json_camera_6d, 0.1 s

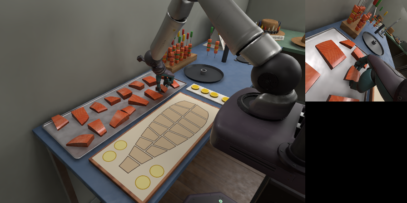R 54 -77 1069, -3 82 57, 63 -43 65, 39, tips 15 19 124, 24 73 125, 6 72 125, -10 41 62, -21 40 56. Base. Camera 571, 2 -82 -57
{"arm": {"position": [0.054, -0.077, 1.069], "rotation": [-0.777, -0.378, 0.504, 0.629, -0.431, 0.647], "gripper": 0.039, "thumb": [0.015, 0.019, 0.124], "index": [0.024, 0.073, 0.125], "middle": [0.006, 0.072, 0.125], "ring": [-0.010, 0.041, 0.062], "little": [-0.021, 0.040, 0.056]}, "base": [0.000, 0.000, 0.000]}

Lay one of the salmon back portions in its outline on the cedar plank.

{"arm": {"position": [0.054, -0.098, 1.051], "rotation": [-0.793, -0.365, 0.487, 0.609, -0.441, 0.660], "gripper": 0.024, "thumb": [0.015, 0.022, 0.124], "index": [0.024, 0.070, 0.125], "middle": [0.006, 0.070, 0.125], "ring": [-0.010, 0.041, 0.062], "little": [-0.021, 0.039, 0.056]}, "base": [0.000, 0.000, 0.000]}
